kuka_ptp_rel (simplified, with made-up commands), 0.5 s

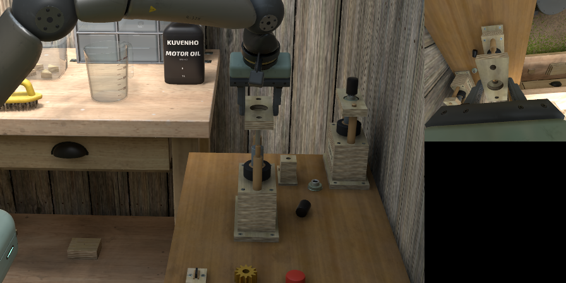R joints -10 35 13 67 11 71 -72, 622 258 257, 1 34 -94, -100 2 0, 54. Torso joints 466. Camera 578 -954 748, -4 91 -42, 100 4 -1

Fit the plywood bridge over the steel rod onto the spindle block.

PTP_REL {A1 0.15, A2 0.56, A3 0.12, A4 2.11, A5 0.02, A6 -2.58, A7 -0.64}
GRIP(40.5)
